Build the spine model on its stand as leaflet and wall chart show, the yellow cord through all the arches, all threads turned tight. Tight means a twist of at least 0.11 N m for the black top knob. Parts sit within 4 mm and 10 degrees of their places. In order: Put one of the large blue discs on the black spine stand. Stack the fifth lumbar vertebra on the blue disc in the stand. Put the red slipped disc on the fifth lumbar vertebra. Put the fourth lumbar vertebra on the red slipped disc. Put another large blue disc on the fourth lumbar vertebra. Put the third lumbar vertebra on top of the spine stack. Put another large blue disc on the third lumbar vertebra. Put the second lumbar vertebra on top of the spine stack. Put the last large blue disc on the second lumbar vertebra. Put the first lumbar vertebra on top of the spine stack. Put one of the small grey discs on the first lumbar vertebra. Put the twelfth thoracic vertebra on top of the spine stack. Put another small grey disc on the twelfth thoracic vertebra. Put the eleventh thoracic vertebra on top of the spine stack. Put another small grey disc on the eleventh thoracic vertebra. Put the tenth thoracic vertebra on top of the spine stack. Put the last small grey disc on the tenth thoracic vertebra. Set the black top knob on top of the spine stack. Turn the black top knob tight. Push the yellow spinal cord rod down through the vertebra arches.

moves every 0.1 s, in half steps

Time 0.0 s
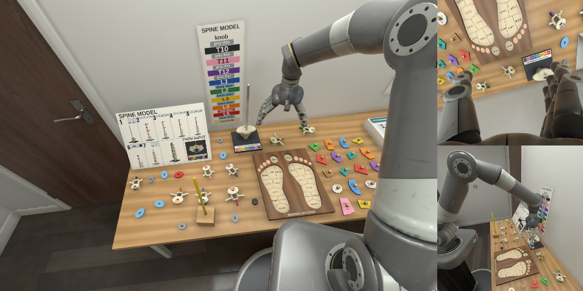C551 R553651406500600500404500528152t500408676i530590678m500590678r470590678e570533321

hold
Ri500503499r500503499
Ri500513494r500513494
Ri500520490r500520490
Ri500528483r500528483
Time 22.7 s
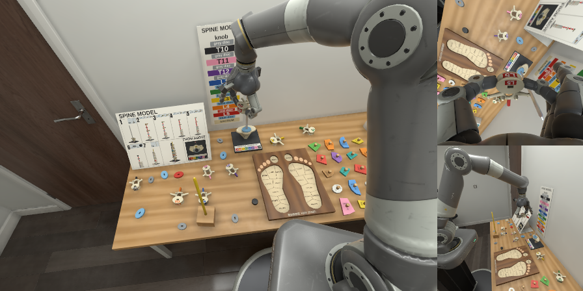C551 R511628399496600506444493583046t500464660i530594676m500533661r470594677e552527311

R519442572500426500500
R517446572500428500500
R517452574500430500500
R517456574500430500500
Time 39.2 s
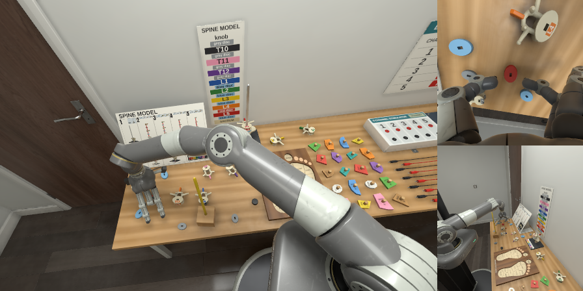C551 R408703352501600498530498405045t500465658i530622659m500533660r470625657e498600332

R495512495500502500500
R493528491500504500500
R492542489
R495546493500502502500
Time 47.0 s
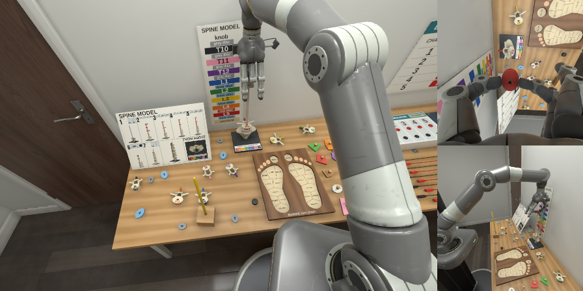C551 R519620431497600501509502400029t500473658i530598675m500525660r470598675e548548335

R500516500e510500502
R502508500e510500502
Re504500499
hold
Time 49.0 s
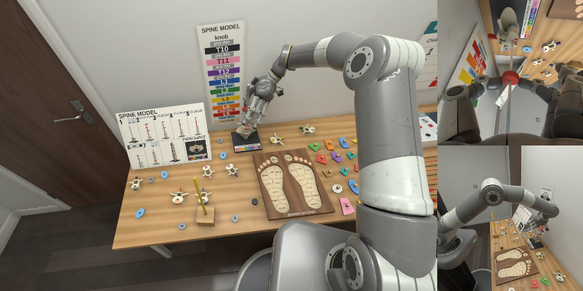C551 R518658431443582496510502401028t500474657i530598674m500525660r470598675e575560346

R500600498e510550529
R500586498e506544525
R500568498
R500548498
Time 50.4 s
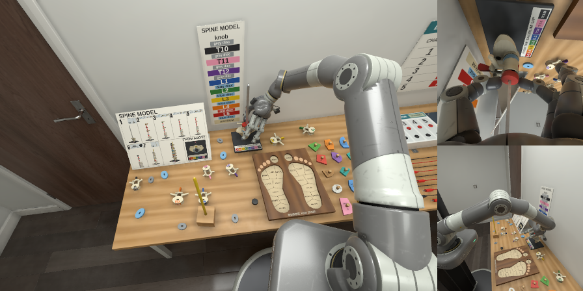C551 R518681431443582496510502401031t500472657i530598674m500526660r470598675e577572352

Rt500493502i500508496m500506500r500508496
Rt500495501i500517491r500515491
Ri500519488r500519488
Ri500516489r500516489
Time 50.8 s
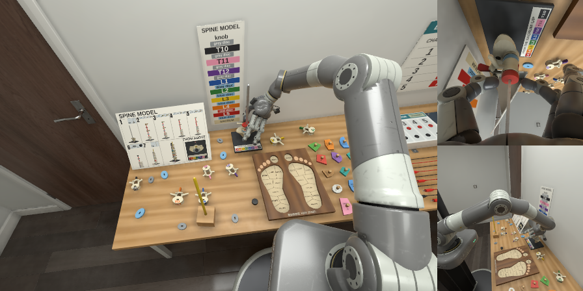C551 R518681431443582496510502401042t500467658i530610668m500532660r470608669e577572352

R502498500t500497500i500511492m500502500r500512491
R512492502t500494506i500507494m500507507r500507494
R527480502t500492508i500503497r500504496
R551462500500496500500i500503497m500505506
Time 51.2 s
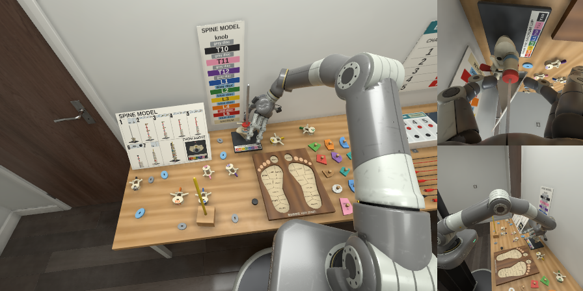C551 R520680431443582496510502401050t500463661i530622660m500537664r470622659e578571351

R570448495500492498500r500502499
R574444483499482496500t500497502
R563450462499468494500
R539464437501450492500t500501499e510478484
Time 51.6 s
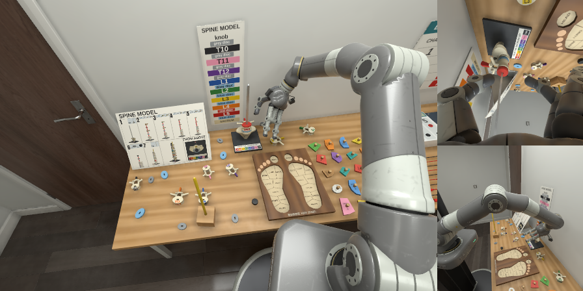C551 R536668427446584489524502403060t500456667i530622659m500540668r470625657e583564347

R511480415502434490500e494476487
R485496401504422489500
R466506396506414487500
R456516397508412487500
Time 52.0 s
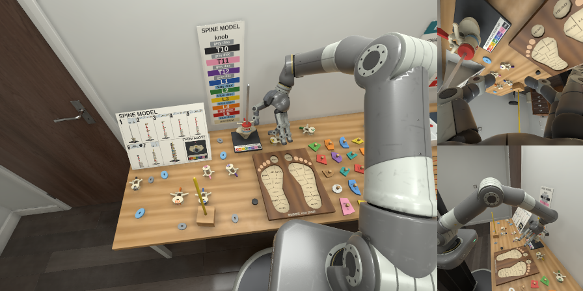C551 R536666409462588470565503424058t500458666i530623659m500540668r470625657e579558344

R451518402508412489500
R450518411509412493500e449476485
R445520419511410494500e451476485
R442520426512410496500e447478484
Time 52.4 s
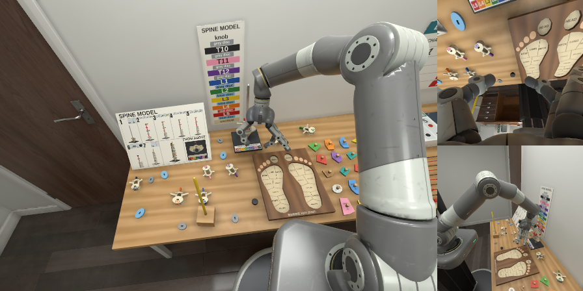C551 R526670389491592462598502481058t500459666i530623659m500540668r470625657e568551340

R439518432512412498500e447480482
R436520439510412502500
R433518443511412504500
R428518450509412505500
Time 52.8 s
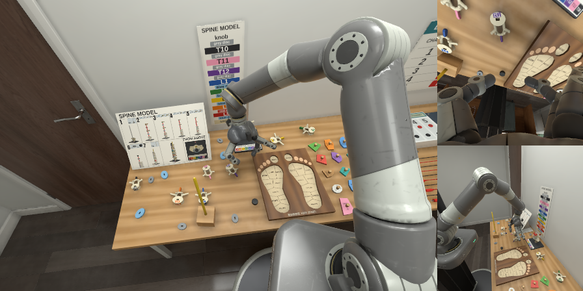C551 R511675373515596475584501555058t500459666i530623659m500540668r470625657e557547336

R420518453507412505500
R415518458505412505500e450506493
R413518463505412505500e453510497
R410518465503412508500
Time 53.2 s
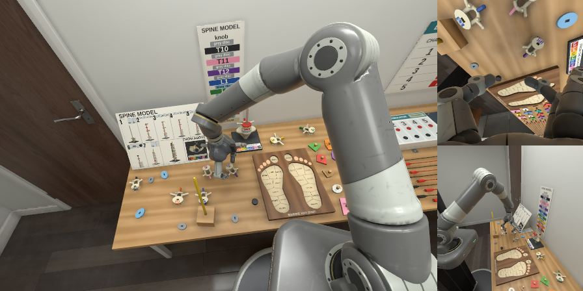C551 R493679364523597493530500595058t500459666i530623659m500540668r470625657e545548334

R406518466501412508500
R406520468499412508500
R404520470500412510500
R404520470498414512500
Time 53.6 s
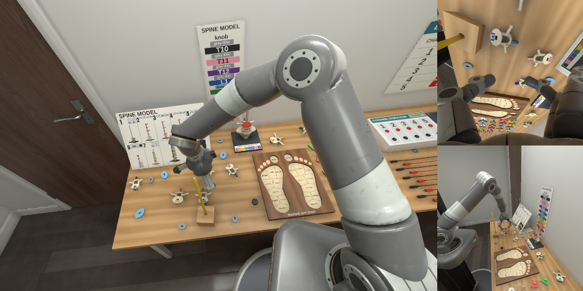C551 R472683358516598507462500593058t500459666i530623659m500540668r470625657e535552334

R404522468494414511500e472536514
R406524470492414511500e475546522
R406528470492416511500e473550522
R413530471491422509500
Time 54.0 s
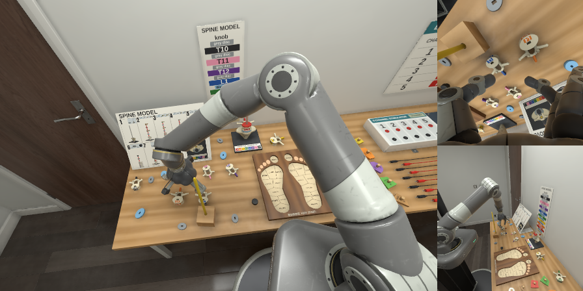C551 R451689351504600507413499550058t500459666i530623659m500540668r470625657e528562338

R423532475489430506500
R440536481490444503500
R457536486492460503500
R474530492496478503500
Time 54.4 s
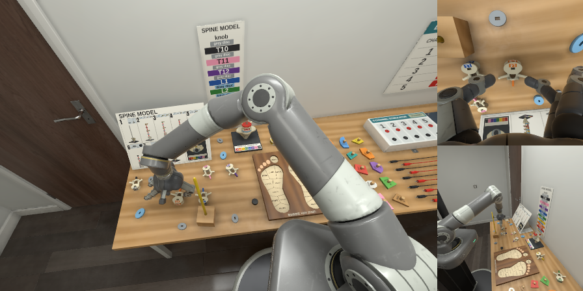C551 R437697346500600501400500507058t500459666i530623659m500540668r470625657e520574340

R490522498498490502500
R498512498
hold
hold
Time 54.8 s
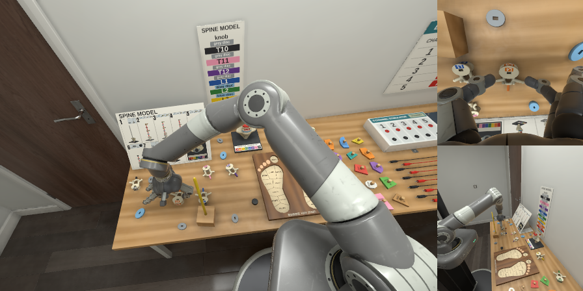C551 R435700345499600500400499503058t500459666i530623659m500540668r470625657e519577341

hold
R500514500
R500530500
R500542500
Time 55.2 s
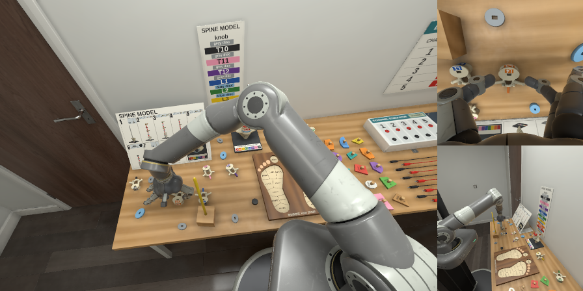C551 R435702345499600500400499503058t500459666i530623659m500540668r470625657e518579341

R502546500
R502536500e497526507
R500522500
hold
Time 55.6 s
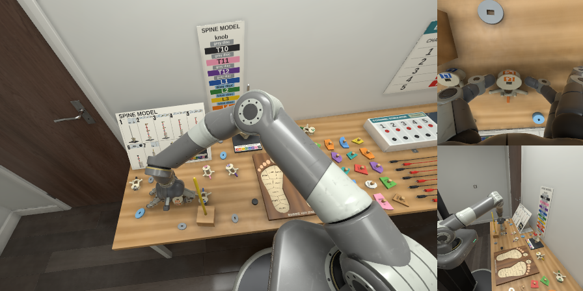C551 R435711345499600500400499503058t500459666i530623659m500540668r470625657e517584342

R500502500
hold
hold
R500504500t500505494i500502498m500492492
R500508500t500511492m500488492
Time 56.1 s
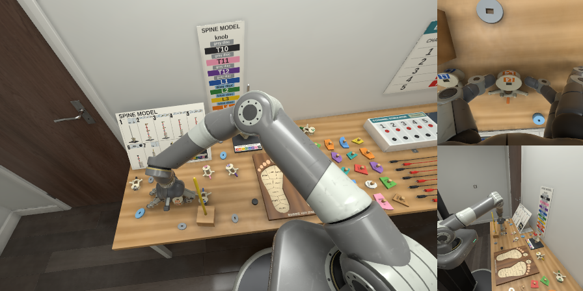C551 R435711345499600500400499503055t500460665i530622659m500538666r470625657e516585342

R500510500m500489494
R500508500t500505499m500503501
Rt500497504i500502498m500499500r500499501
Rt500499504i500498502m500494498r500495504
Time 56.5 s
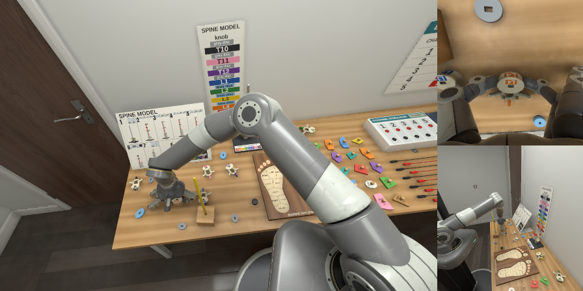C551 R435713345499600500400499503046t500465660i530621660m500535663r470625657e516586342

Rt500500503i500494505m500489496r500492507
Rt500502502i500492506m500491497r500493506
Rt500506496i500492506m500489495r500492506
R502500500t500507493i500493505r500492506
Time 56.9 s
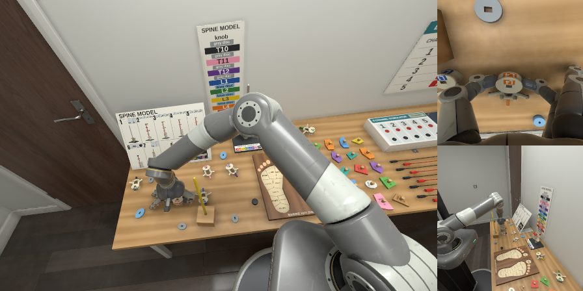C551 R435713345499600500400499503045t500464663i530614666m500531661r470618663e516585342

R502488500i500493505r500492505
R502466500r500492505
R502434502r500493505
R507406507t500506498i500499500r500492505
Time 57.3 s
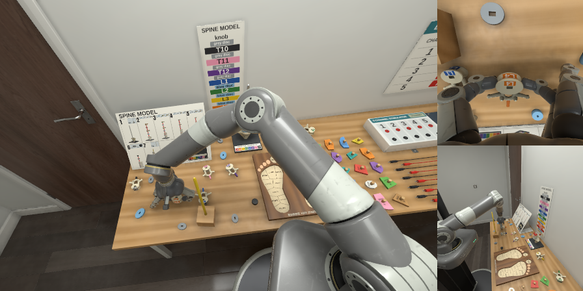C551 R435705345498600500400498503044t500464658i530607671m500531660r470607671e518580342

R515386516i500501499r500495503e542432494
R524378523500498500500i500500499r500501499e550432494
R538382537i500496502r500501499
R551390553i500494503r500499500
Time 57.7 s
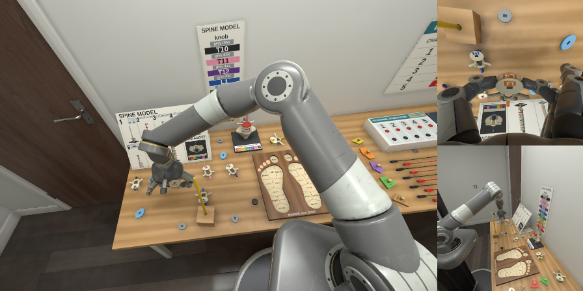C551 R440680351497600501400497502044t500464658i530605671m500531660r470604672e529564340

R563404565498498498500i500493504
R570414574498496498500i500494503r500496502
R575420580r500496502e568466498
R577422581500498498500e564472498
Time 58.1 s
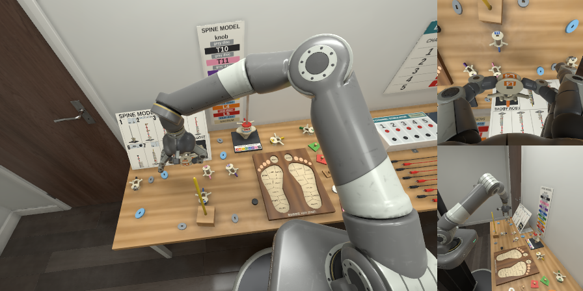C551 R455660366497600500400497500044t500464658i530598675m500531660r470600674e544554339

R579424581500496498500i500497501r500497501
R577424579500496498500
R577424581500498498500r500498501
R577426581500498498500
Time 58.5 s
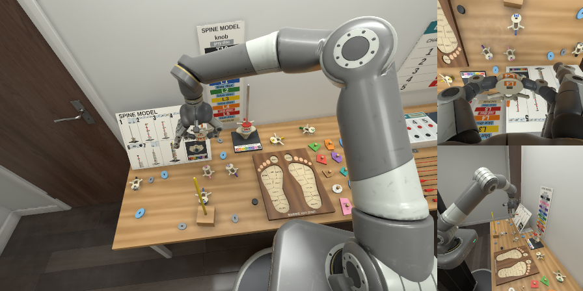C551 R470646381498600500400498497044t500464658i530595676m500531660r470596676e556548337

R577426581500496498500
R575424580
R575424580500498498500e520500501
R577424579500496498500e515506506
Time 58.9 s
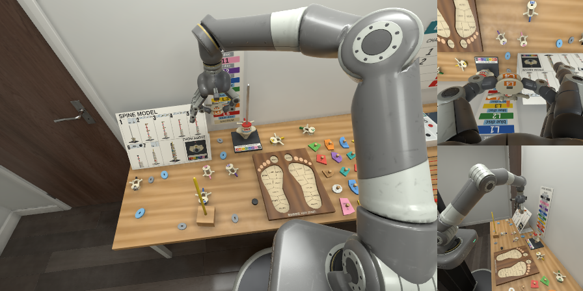C551 R488627401498600500400498494044t500464658i530595676m500531660r470596676e563546335

R577428579
R575428580500498498500
R575436580500498498500
R575446580500498498500
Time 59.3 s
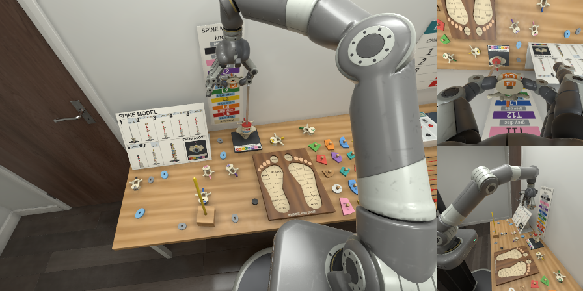C551 R503613416498600500400498492044t500464658i530595676m500531660r470596676e563549338

R567464571
R553480559502498498500
R537492541
R522498523
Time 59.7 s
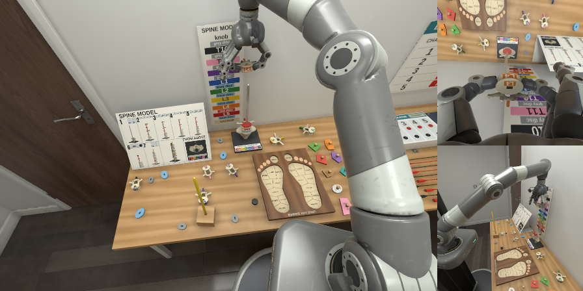C551 R517605431498600499400498491044t500464658i530595676m500531660r470596676e558557343

R512500510
hold
hold
Rm500489495r500499500
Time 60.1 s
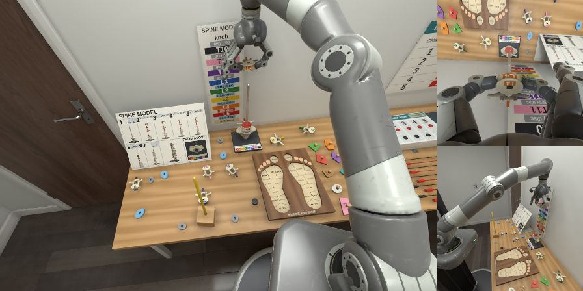C551 R519605433499600500400499491044t500464658i530595676m500531660r470596676e557558344

hold
hold
R500512498502500502500
R501526494
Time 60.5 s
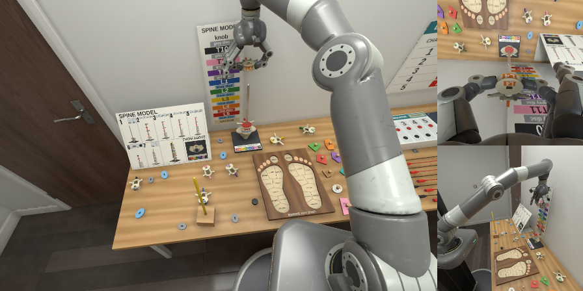C551 R519607433499600500400499491044t500464658i530595676m500531660r470595676e559557344

R504542489503500504500e551482492
R502554490505498505500e557484491
R501552492e543492493
R499542494
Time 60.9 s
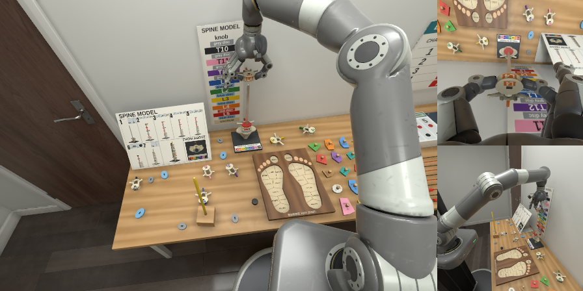C551 R519616431497600502401497490044t500464658i530595676m500531660r470595676e568554342

R500528498
R500516500
R500506500
R500502500
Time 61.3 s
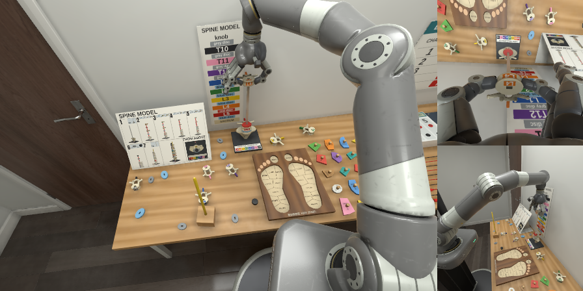C551 R519621431496600503401497490044t500464658i530595676m500531660r470595676e570555343

hold
hold
R502510500
R502522500502500502500
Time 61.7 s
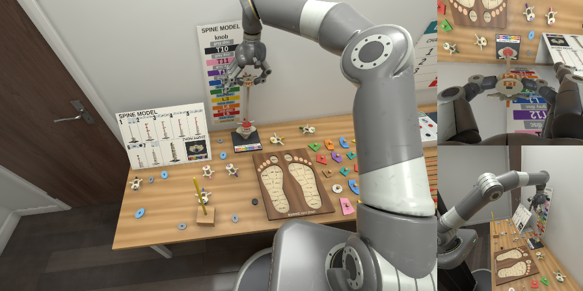C551 R519622431496600503401496490044t500464658i530595676m500531659r470595676e570555343

R502532500512500502500
R502538500522500501500
R500540498533502503500
R500544498541502506500
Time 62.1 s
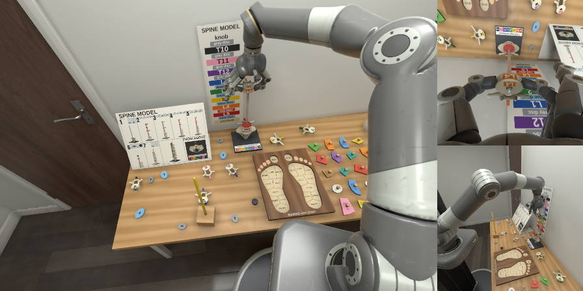C551 R519630431496599514401497490044t500464658i530595676m500531659r470595676e578550338

R502542498545502505500t500505499
R502542498545502505500e530462457
R500542498541500506500
R500542498533498505500
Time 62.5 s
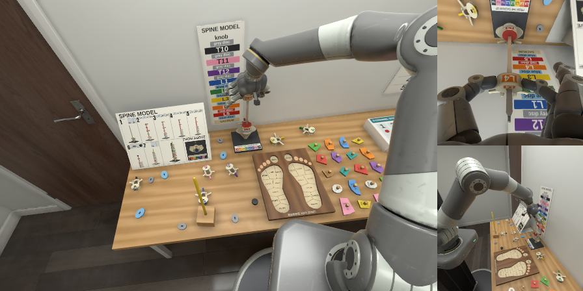C551 R519640432493587548400497491044t500463659i530595676m500530659r470595676e584542330

R499544496521498505500
R499550496510500502500
R502566500
R500582500
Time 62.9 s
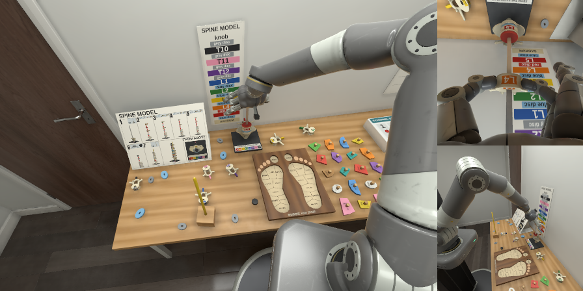C551 R519650432491582557401496490044t500463659i530595676m500530659r470595676e581542331

R500594498e490538538
R502592498
R502580498
R500566498
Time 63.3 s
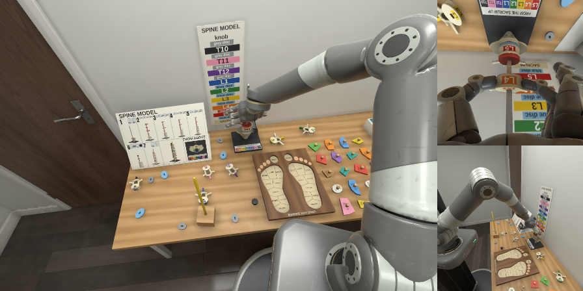C551 R519671432491582556401496490044t500463659i530595676m500530659r470595676e578551339

R500546498
R502528498
R502512498
hold
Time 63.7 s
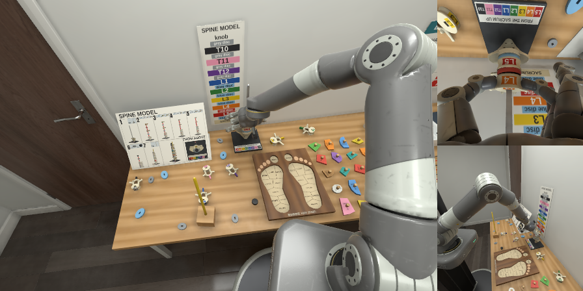C551 R519678432491582557401496490044t500463659i530595676m500530659r470595676e577555342

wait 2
R502500500t500504499m500494498
R504500499t500501500m500499500
Rt500499501m500501500
Rt500497505m500502500
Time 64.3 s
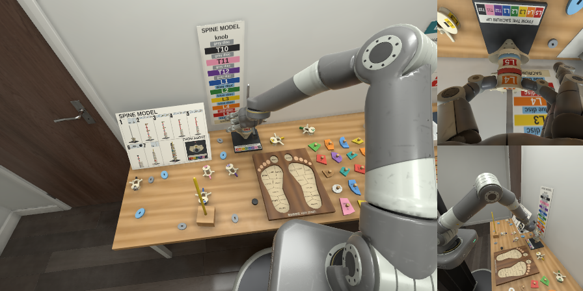C551 R519678432491582557401496490046t500463659i530595676m500532660r470595676e578555342

Rt500496506m500503502
Rt500497506
Rt500500501m500502502
Rt500500499i500512494m500503504r500512494
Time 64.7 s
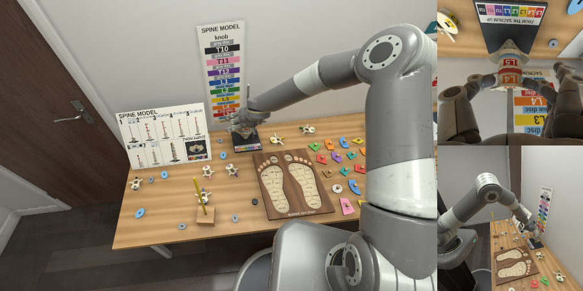C551 R519678432491582557401496490053t500459665i530595676m500535662r470595676e578555342

Rt500500499i500519489r500517491
R501494494t500501497i500523486r500520488
R503486481t500500499i500516489r500516489
R493478465498498500500t500500499i500511491r500513490
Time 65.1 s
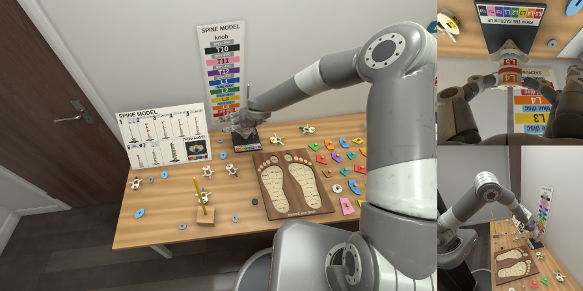C551 R520677430491582557401496490054t500460663i530619662m500538665r470615665e578553340

R474472451496498499500i500505495r500509493
R446468437490498500500e482470476
R418466426486498498500i500505496r500503498e471476482
R401470420481498497500e460484490
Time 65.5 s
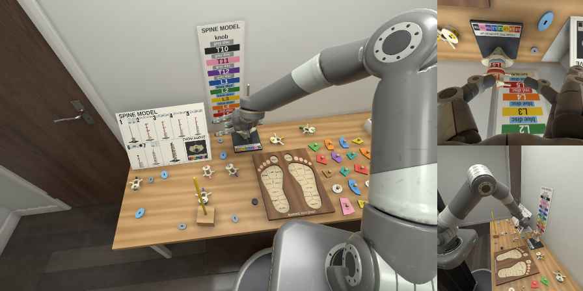C551 R509670417491585552401496489055t500460663i530619662m500538665r470624657e574546335

R392478417479500497500e453494499
R388484418477502497500i500504496e447506508
R387492420475504498500e440516515
R387502420475506498500i500503497r500502498e432526518
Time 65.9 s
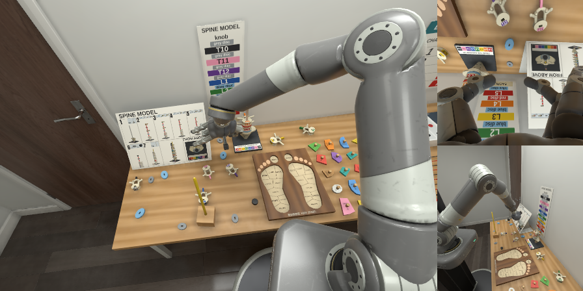C551 R488667401493592540401496490055t500460663i530622659m500538665r470623658e563547336

R387510420477510497500i500504496e426536519
R389516420477514497500i500503497e420542518
R389520422480516499500i500503497e415544515
R389524424482518501500e412546509
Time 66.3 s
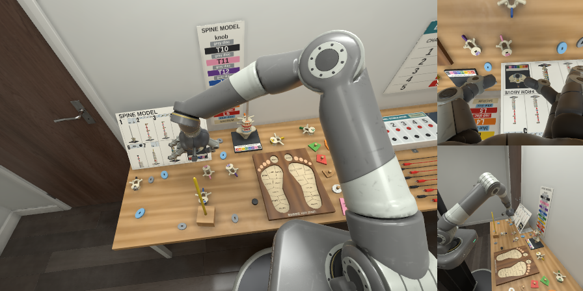C551 R461670381498598522400497501055t500460663i530621661m500538665r470623659e545555340

R391528423484520500500i500503497e410550504
R391532423486522502500e408552496
R392534425490522502500e409554490
R394534425490524502500i500503497
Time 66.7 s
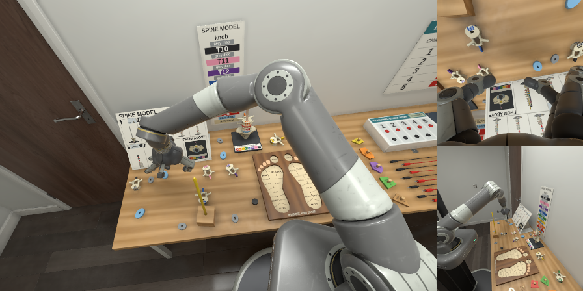C551 R437677364501599512402498518055t500460663i530620662m500538665r470623659e524567339

R394534425490526503500
R394534425493526505500i500503497
R394536425495524505500i500503497
R396544429495524505500i500503497
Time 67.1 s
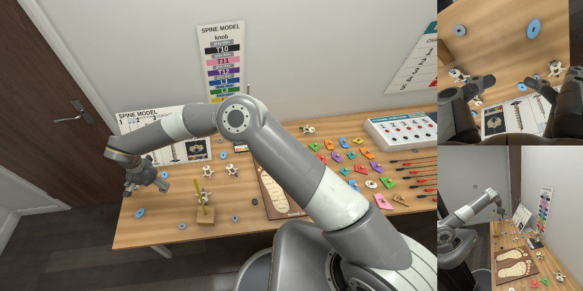C551 R413685347501600505407499537055t500460663i530618663m500538665r470623659e504580331

R403552432495524505500i500503497
R419556444497520505500
R441558458497514505500i500505496
R462552475499510504500i500506495e472560476
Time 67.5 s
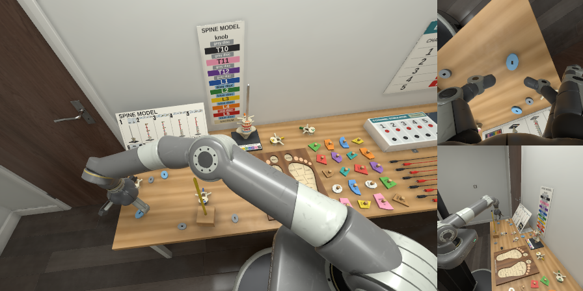C551 R395697334500600501414500552055t500460663i530616665m500538665r470623659e488597319

R483538493
R496522501i500505496
Ri500505496
Ri500505496
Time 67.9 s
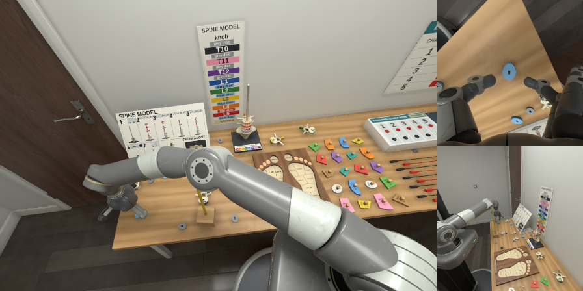C551 R393703333499600501415499553055t500460663i530620661m500538665r470623659e486603318

Ri500503497
hold
R500502500t500505494m500496495r500502498
R500508500t500503499i500499500m500497499r500501499
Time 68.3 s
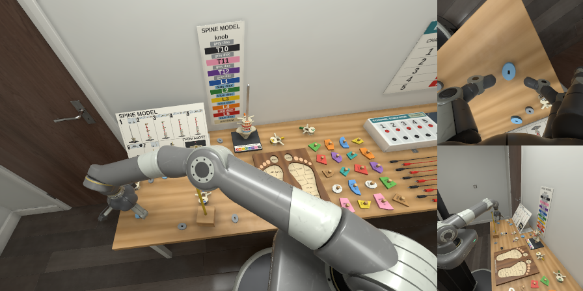C551 R393703333499600501415498553055t500460663i530624658m500538665r470623659e486602318

R500518500500498500500t500501498i500501500m500498496r500502498
R502530500500496500500t500501500m500499500
R502538500t500502501i500498502m500496498r500501499
R502538500t500502498i500501500m500499499r500503497
